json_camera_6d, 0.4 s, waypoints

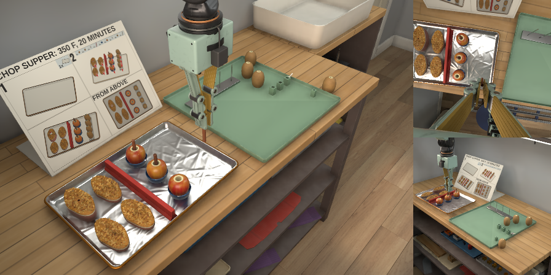R -7 -49 907, 2 75 66, 67 -50 55, 7. Camera 728, -1 -76 -65
{"arm": {"position": [-0.007, -0.049, 0.907], "rotation": [-0.741, -0.430, 0.516, 0.671, -0.501, 0.547], "gripper": 0.007}}

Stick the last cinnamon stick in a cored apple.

{"arm": {"position": [-0.070, 0.020, 0.848], "rotation": [-0.747, -0.430, 0.507, 0.664, -0.492, 0.562], "gripper": 0.000}}
